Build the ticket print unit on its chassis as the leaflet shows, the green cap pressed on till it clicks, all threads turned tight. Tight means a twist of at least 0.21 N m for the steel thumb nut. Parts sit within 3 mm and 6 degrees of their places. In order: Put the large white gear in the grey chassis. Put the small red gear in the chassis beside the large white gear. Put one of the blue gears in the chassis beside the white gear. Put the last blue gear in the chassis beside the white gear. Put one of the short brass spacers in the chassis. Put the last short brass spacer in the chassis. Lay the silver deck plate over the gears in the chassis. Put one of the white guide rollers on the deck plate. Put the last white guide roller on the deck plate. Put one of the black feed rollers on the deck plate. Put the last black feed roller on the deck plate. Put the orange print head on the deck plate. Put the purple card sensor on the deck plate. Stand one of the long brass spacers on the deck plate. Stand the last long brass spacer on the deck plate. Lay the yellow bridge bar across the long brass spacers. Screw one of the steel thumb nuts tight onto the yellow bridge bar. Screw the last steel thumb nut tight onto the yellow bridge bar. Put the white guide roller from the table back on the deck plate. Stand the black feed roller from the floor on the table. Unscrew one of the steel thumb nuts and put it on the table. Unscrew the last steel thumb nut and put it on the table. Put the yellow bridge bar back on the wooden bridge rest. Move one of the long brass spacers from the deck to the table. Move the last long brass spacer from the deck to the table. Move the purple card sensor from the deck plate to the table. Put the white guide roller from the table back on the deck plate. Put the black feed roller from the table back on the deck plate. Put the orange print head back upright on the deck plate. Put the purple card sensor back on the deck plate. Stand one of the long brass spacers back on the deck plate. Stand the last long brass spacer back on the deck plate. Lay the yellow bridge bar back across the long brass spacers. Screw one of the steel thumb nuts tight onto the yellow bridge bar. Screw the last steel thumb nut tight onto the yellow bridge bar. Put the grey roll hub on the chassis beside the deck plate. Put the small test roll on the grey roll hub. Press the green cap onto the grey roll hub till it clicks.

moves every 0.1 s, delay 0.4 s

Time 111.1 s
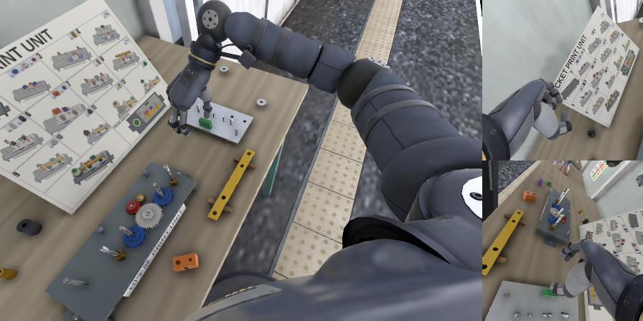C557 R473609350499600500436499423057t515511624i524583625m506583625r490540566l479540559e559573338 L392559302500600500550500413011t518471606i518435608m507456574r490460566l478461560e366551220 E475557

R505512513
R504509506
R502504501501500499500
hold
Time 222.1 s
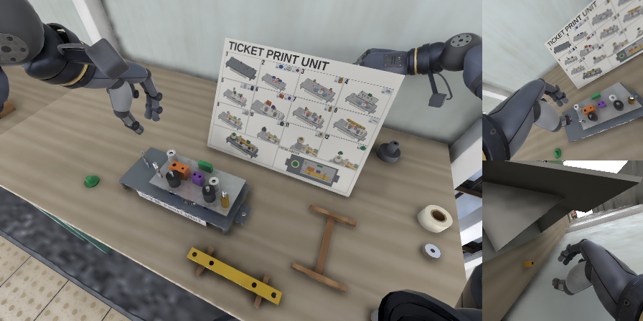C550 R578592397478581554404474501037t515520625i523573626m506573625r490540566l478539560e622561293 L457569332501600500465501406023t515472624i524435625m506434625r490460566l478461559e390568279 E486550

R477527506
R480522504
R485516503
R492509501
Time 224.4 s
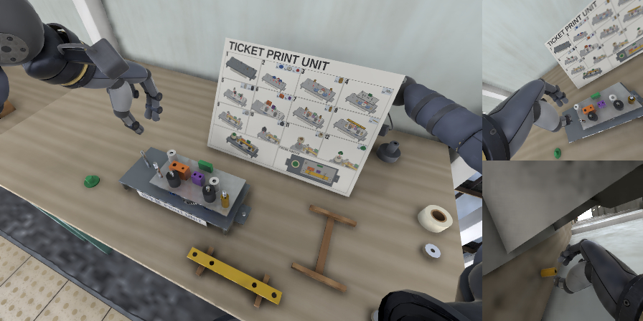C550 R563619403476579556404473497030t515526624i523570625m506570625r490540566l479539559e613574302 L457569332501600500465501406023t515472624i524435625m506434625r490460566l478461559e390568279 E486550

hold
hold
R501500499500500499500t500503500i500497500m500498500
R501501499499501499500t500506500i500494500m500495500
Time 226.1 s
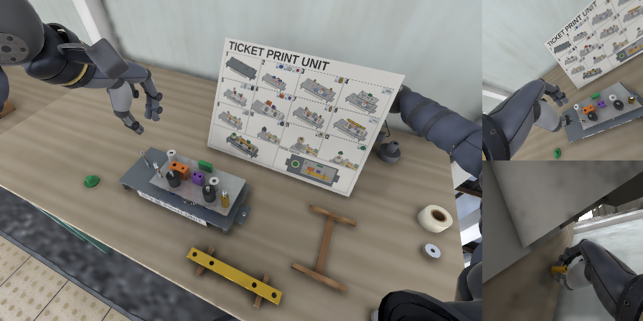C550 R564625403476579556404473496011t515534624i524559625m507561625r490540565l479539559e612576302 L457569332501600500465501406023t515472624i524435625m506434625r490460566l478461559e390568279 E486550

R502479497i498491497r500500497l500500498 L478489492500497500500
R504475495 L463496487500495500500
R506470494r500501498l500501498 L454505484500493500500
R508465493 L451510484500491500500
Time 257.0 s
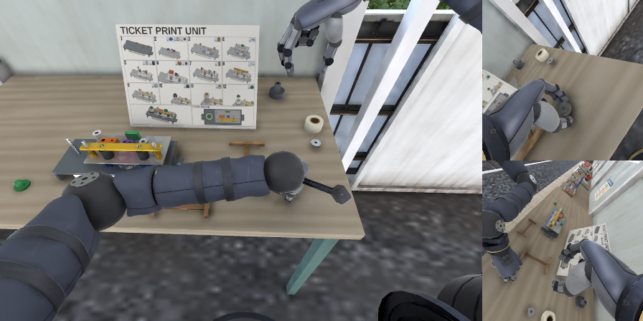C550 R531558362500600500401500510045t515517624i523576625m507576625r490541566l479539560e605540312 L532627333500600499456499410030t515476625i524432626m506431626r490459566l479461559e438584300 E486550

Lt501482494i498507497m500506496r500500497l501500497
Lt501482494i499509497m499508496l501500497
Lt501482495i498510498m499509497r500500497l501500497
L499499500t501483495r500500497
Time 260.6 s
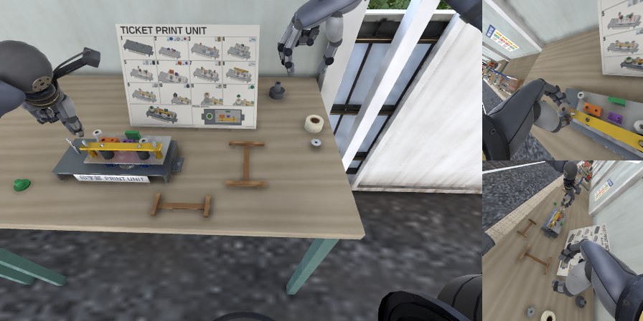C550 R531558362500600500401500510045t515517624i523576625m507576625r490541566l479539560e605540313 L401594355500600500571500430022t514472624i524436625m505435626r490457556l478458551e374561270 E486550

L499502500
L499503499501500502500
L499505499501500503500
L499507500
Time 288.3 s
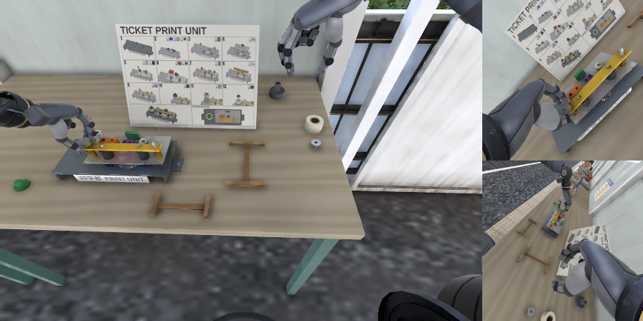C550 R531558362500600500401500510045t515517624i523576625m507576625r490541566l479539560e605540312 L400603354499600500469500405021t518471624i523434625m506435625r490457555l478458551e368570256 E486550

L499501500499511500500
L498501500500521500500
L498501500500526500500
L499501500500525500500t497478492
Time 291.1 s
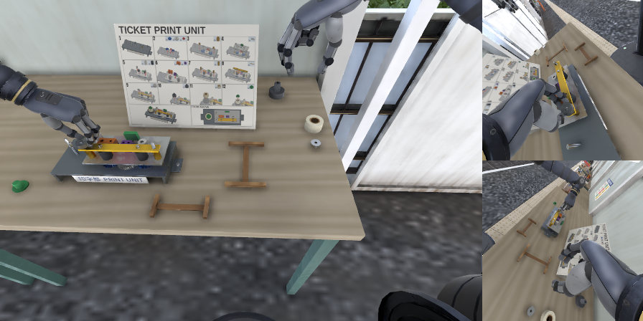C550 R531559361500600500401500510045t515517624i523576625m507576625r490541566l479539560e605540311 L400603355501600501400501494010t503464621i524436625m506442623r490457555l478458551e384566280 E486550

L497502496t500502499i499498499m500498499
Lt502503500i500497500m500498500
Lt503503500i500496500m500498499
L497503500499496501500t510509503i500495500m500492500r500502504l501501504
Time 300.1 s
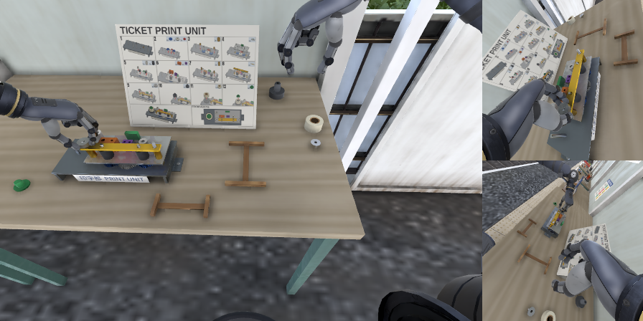C550 R531558362500600500401500510045t515517624i523576625m507576625r490541566l479539560e605540312 L399603354500600500420500440020t519470624i524436626m505434626r490457556l478458551e372570265 E486550

L498502502t500502500i500498500m500498500
Lt499503500i500497500m500497500
Lt499504500i500497500m500496500
L499502501t498506500i500494500m500495500r500502503l500501501
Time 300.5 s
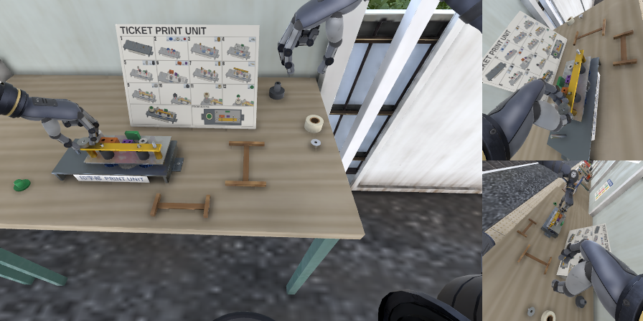C550 R531558362500600500401500510045t515517624i523576625m507576625r490541566l479539560e605540312 L400603354500600500420500440021t519470624i524436625m506434626r490457556l478458551e373570265 E486550

Lt497505500m500497499r500502506l501502505
Li500497499m500499499r500501505l500501504
R499501501t500498500i500502500m499502500 L498501501t498501500r500500503l500501503
R502498503 L497494500500499500500r500500502l501502503
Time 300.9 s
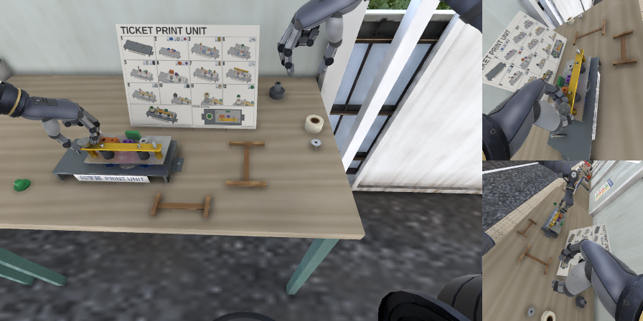C550 R531558362500600500401500510045t515517624i523576625m507576625r490541566l479539560e605540313 L400603354500600500420500441028t519474624i524432626m506430626r490457556l478458551e373570266 E486550

R507497506500499500500 L495485499500497500500t499500500r500500502e496490497
R514512510500496500500 L493482496500492500500r500500502l501501502e492488491
R520532514500493500500 L490484493500486499500r500500502
R523545516500490500500 L488487492500483499500r500500502l500499501
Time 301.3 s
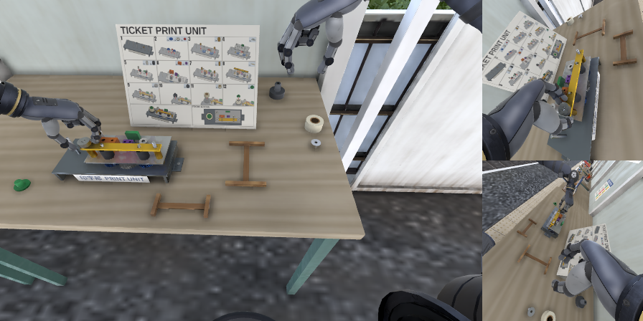C550 R531558362500600500401500510046t515516624i523577625m507577625r490541566l479539560e605540312 L400603354500600500419500441037t516479624i524427625m506427625r490459561l478460555e373570266 E486550

R523548516500487500500 L487490493500482500500r500500502
R523549516500486499500 L487492492499481500500l500499501
R522549516500486499500e500515500 L486493492500481500500l500500501
R520550514500486500500e498513502 L485493491500482500500l500500501
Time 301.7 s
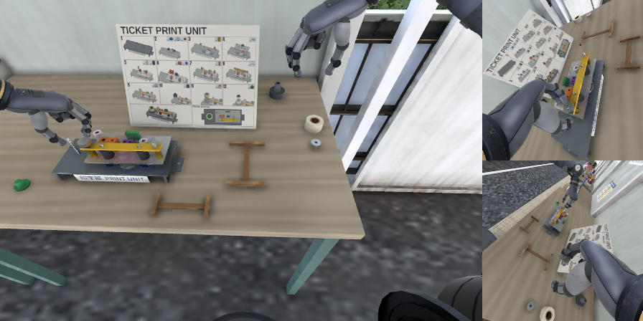C550 R538563366500600500400500505048t515515624i524578625m506578625r490541566l479539560e606543312 L397596352500600500427500432037t515479624i524427625m506427625r490459564l479462558e370566262 E486550

R518551513500487500500 L485494490500482499500
R514552511501489499500 L485494491500482499500
R510551508501492499500 L485495491500482500500
R506549505 L484496490499482500500
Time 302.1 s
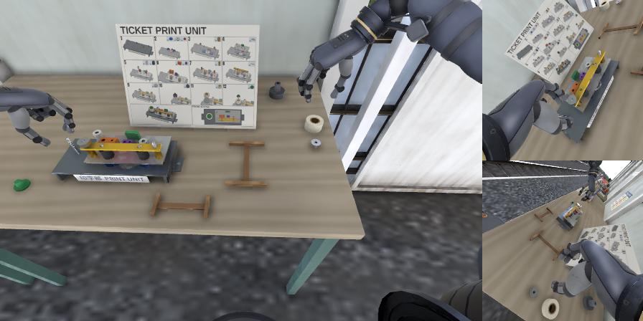C550 R548584372500600500401500485048t515515624i524578625m506578625r490541566l479539560e606550313 L392591348499600500449500414037t515479624i524427625m506427625r490459566l479461559e366564253 E486550

R504546503500498500500 L483497489499484500500
R501537502e499510499 L485503490500489500500
R499526502 L488509492500495500500
R498513502 L492509496
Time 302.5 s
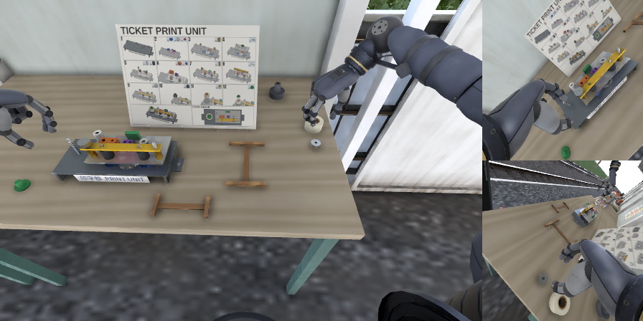C550 R555605376500600500405500469048t515515624i524578625m506578625r490541566l479539560e603558315 L387588344500600501473500404037t515479624i524427625m506427625r490459566l479461560e363562246 E486550

R498506500
hold
hold
L499502501
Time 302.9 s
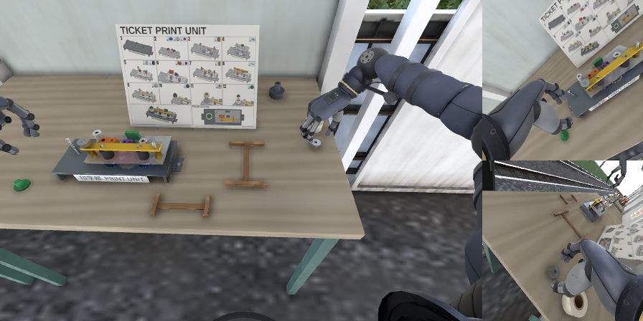C550 R556621377500600500405500467048t515515624i524578625m506578625r490541566l479539560e601563316 L381588339500600500490500400037t515479624i524427625m506427625r490459566l479461560e361561240 E486550

hold
R498501502 L498503501
R498501502
R498501502
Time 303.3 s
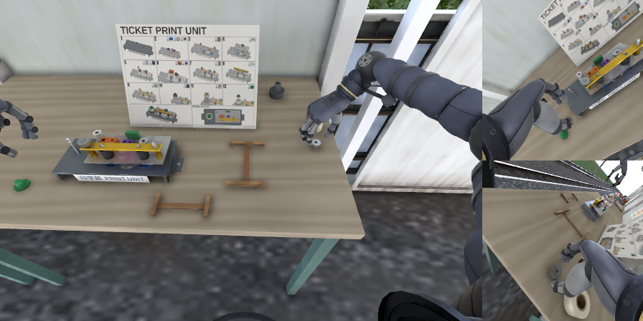C550 R556622377500600500405500467048t515515624i524578625m506578625r490541566l479539560e601563316 L380588339500600500490500401037t515479624i524427625m506427625r490459566l479461560e361561240 E486550

hold
hold
R499507499t500503500i500498500m500498500
R499513499500501499500t500505500i500495500m500496500
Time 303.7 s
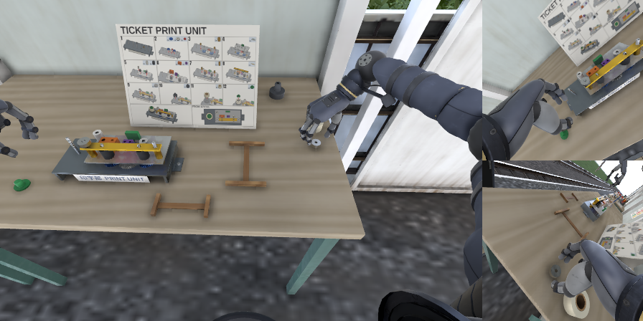C550 R556622377500600500405500468048t515515624i524578625m506578625r490541566l479539560e601563316 L380588339500600500490500401037t515479624i524427625m506427625r490459566l479461560e361561239 E486550

R499515499t500505500m500496500
R499513500t500504500i500495500m500496500
R499508500t500504500i500496500m500496500
Ri500496500m501496500
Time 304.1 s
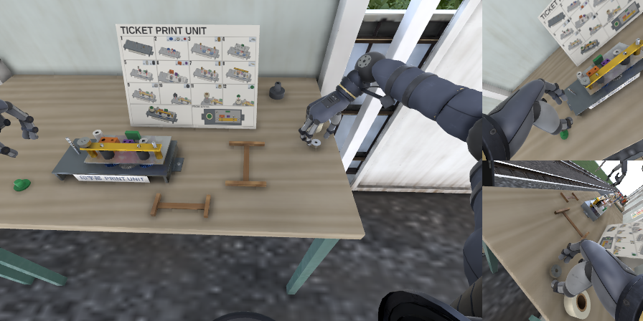C550 R556623377500600500405500468048t515515624i523578625m506578625r490541566l479539560e600564316 L380588339500600500490500401037t515479624i524427625m506427625r490459566l479461560e361561239 E486550

Rt500503500i500496500m501496500
R499502501t500504500i500496500m500496500
R499502501i500496500m500496500
Rt500504500i500496500m500496500
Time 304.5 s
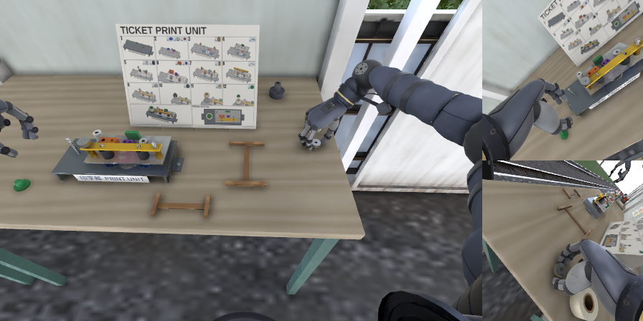C550 R556627377500600500405501468035t515522624i523571625m506572625r490541566l479539560e600565316 L380588339500600500490500401037t515479624i524427625m506427625r490459566l479461560e361561239 E486550

Rt500504500i500496500m500496500
Rt499500500i500501500m500501500
Rt500506498i500498499m500498499r500500499l500500499
Rt501513497i499495499m500495498r500500497l501500497
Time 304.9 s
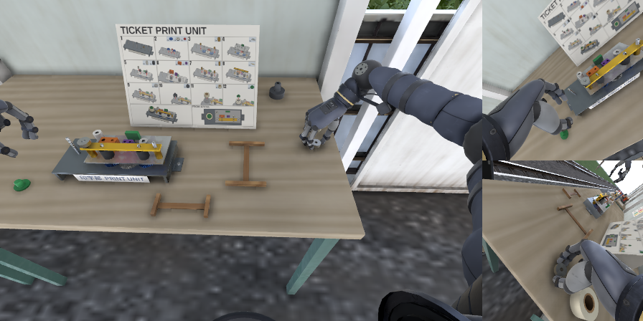C550 R556628377500600500405501468026t515525624i524566625m506567625r490541566l479539560e600566316 L380588339500600500490500401037t515479624i524427625m506427625r490459566l479461560e361561239 E486550

R499499501t502517495i499492498m499492497
R498491500i499492498r500500497l501501497
R497480500500499500500i499491497m499491497r500500497l501500497
R490467498500497500500m500491497l500500498
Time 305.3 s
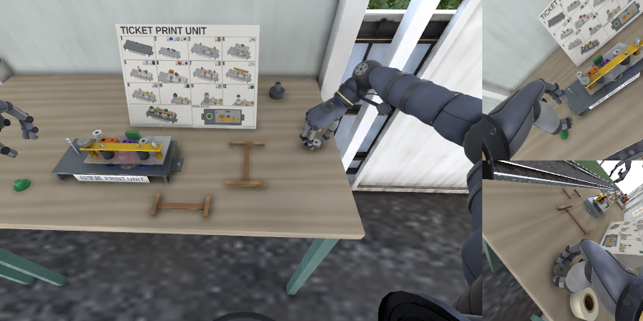C550 R556628377501600500405501468025t515526624i524566625m507567625r490541566l479539559e600565316 L380588339500600500490500401037t515479624i524427625m506427625r490459566l479461560e361561239 E486550

R482459496500495500500r500500497l500500498
R471461492500490500500l500500498e496483506
R461467489499484500500t502516496m500493498r500501497l500501498
R455474488499481500500
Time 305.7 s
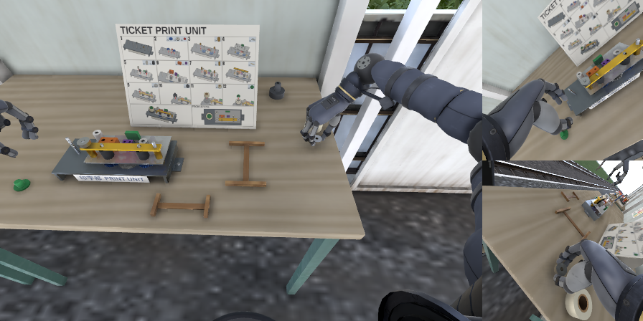C550 R555622377500600500405501467022t515528624i524564625m506565625r490541561l479539555e601564316 L380588339500600500490500401037t515479624i524427625m506427625r490459566l479461560e361561239 E486550

R453479487500481500500
R452482487500481500500m500492497r499501498l500501499
R451483487500481500500 L499502501
R451483487499482500500e470492514
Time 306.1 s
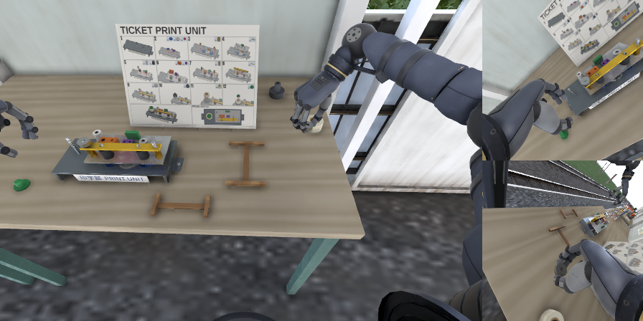C550 R542605373500600500413500451022t515527624i524564625m506565625r491541558l479540553e598558319 L380588339500600500490500401037t515479624i524427625m506427625r490459566l479461560e361561240 E486550

R451482487499482500500e468489513
R451483486500481500500e466489512
R451484486500482500500
R452486487500486500500
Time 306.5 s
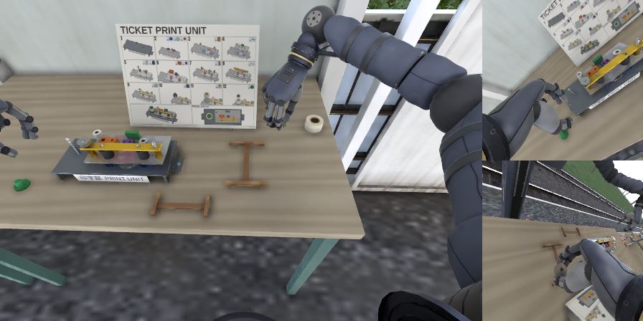C550 R522597367500600501430500429022t515527624i524564625m506565625r490542556l478541551e585556326 L380588339500600500490500401037t515479624i524427625m506427625r490459566l479461560e361561240 E486550

R456490488500490500500
R468500492
R481507496
R492508499
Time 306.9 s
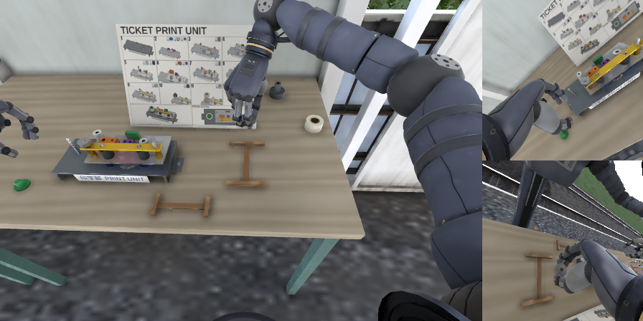C550 R502589360500600500451500413022t515527624i524564625m506565625r490542556l478541551e568551332 L380589339500600500490500401037t515479624i524427625m506427625r490459566l479461560e361561240 E486550

hold
hold
hold
B500500501
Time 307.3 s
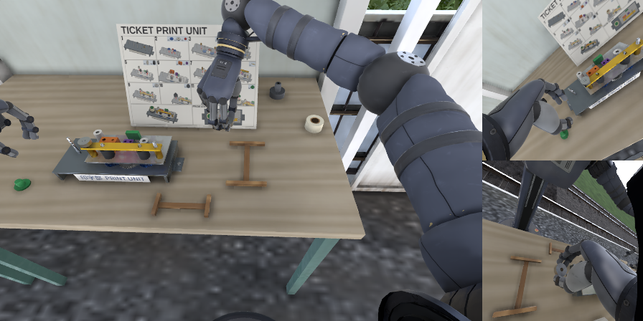C550 R491589357500600500457500410022t515527624i524564625m506565625r490542556l478541551e556551334 L381589339500600500490500401037t515479624i524427625m506427625r490459566l479461560e362561240 E486550

R498501501 B502500510
B505500526
R496501501500499500500 L497502500 B509500544
B511501557
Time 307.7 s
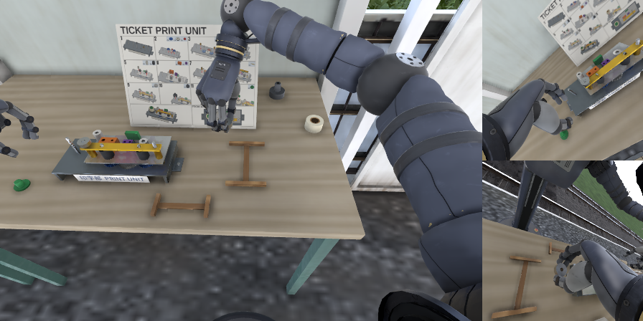C550 R490589356500600500457500410022t515527624i524564625m506565625r490542556l478541551e556552334 L380589339500600500490500401037t515479624i524427625m506427625r490459566l479461560e361561240 E486550

L491504496 B513501565
R495499492 B513501565
B511501558
B509501546
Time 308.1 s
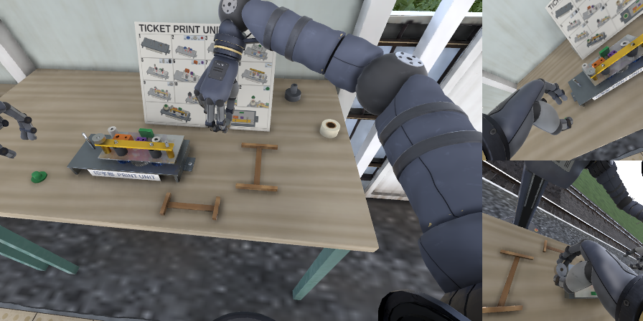C550 R488590355499600500457500410022t515527624i524564625m506565625r490542556l478541551e555551329 L379588337499600500490500401037t515479624i524427625m506427625r490459566l479461560e359561238 E486550

B506500531
R501502502 L502503503 B502500513
R502502501 L502502502
hold
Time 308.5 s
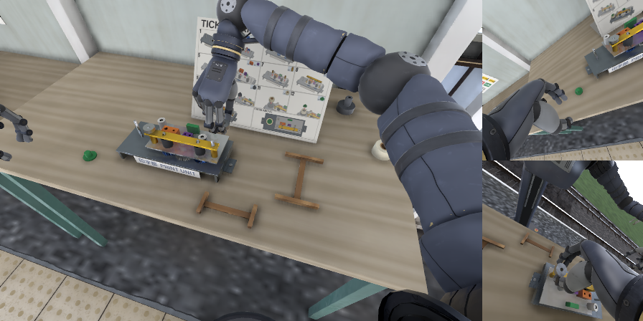C550 R489590353500600500458500409022t515527624i524564625m506565625r490542556l478541551e557551329 L379589335500600500490500401037t515479624i524427625m506427625r490459566l479461560e361560232 E486550

hold
hold
hold
hold
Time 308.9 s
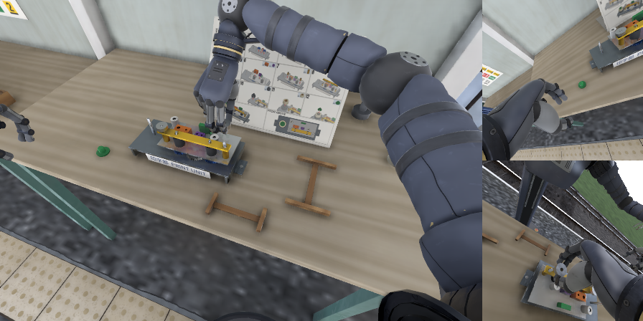C550 R489590353500600500458500409022t515527624i524564625m506565625r490542556l478541551e556551329 L380589335500600500490500401037t515479624i524427625m506427625r490459566l479461560e360560231 E486550

hold
hold
hold
R498507496 L498501498
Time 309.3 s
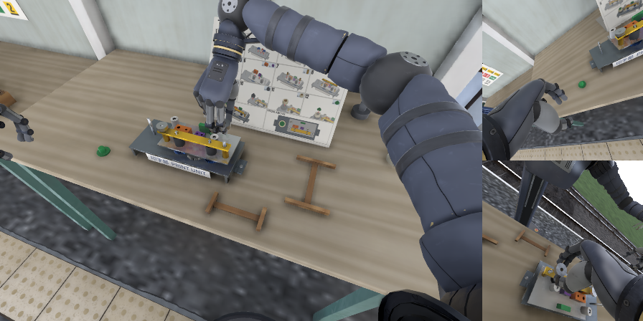C550 R489590353500600500458500409022t515527624i524564625m506565625r490542556l478541551e556551329 L380589335500600500490500401037t515479624i524427625m506427625r490459566l479461560e360560232 E486550

R497515494
R498518494
R499516495
R499510497
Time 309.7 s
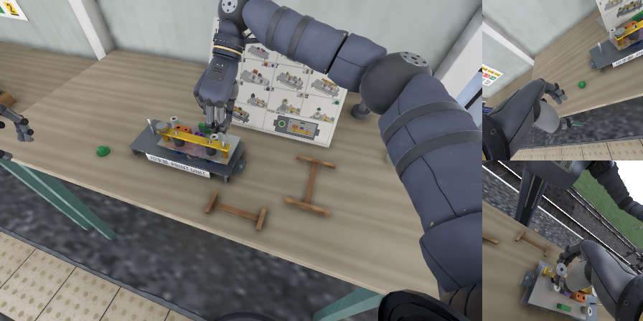C550 R489590353500600500458500409022t515527624i524564625m506565625r490542556l478541551e556551329 L380589335500600500490500401037t515479624i524427625m506427625r490459566l479461560e360560232 E486550

hold
hold
R499500498
hold
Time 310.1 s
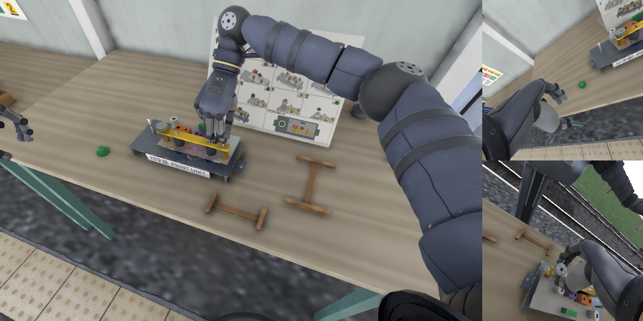C550 R489596351500600500458500409022t515527624i524564625m506565625r490542556l478541551e557555329 L379588335500600500490500401037t515479624i524427625m506427625r490459566l479461560e360560232 E486550

hold
R499500497
R500500496
R500500496
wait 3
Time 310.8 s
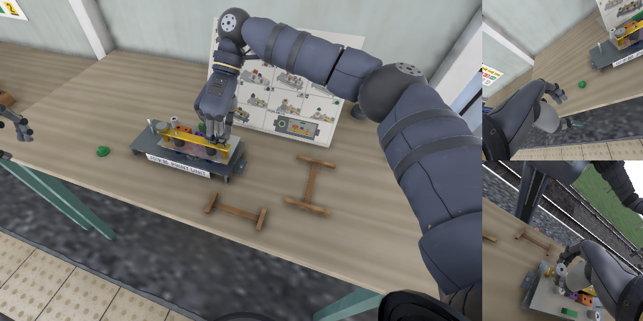C550 R489597351500600500458500409022t515527624i524564625m506565625r490542556l478541551e557555329 L379588335500600500490500401037t515479624i524427625m506427625r490459566l479461560e360560232 E486550

R499503500
R498506501499499501500
R498507501
R499506500
R500505498501500500500
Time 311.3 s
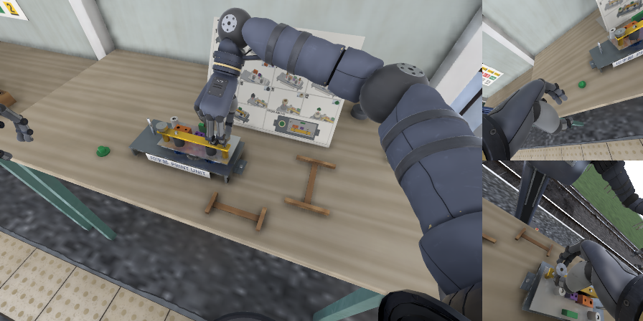C550 R489597350500600500458500409022t515527624i524564625m506565625r490542556l478541551e558555329 L379588335500600500490500401037t515479624i524427625m506427625r490459566l479461560e360560232 E486550

R500506498
R499507498
R499507499500503500500
R499505499500515500500e519503497
